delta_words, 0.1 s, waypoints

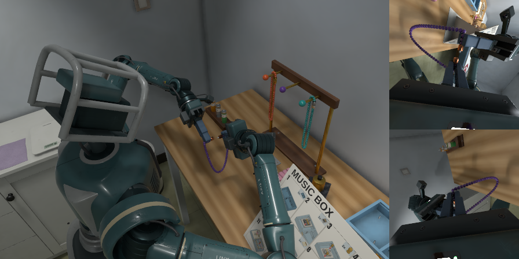R 31 665 724, -39 50 78, 22 87 -45, 6. L -32 666 716, 38 50 -78, 22 -87 -45, 6. Base. Camera 1690, -7 65 75, 99 11 0

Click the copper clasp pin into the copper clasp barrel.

R left 2 away 3 tipaway 0 close 5 L right 2 near 3 tipaway 0 close 3 B499500500
